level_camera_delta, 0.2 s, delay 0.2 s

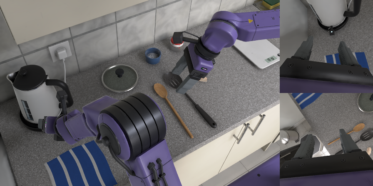R 122 671 578, -44 90 -4, -9 0 100, 66. L -280 812 510, -52 70 49, 85 46 25, 66. Camera 992, 0 79 62, 100 0 0

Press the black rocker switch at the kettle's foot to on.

done
